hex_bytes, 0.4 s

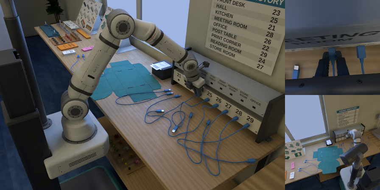R 294 672 1052, 35 91 22, 54 0 -84, 14. Base. Camera 745, 0 55 84, 100 0 0

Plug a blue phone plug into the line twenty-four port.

80280C801800800800C66800800800
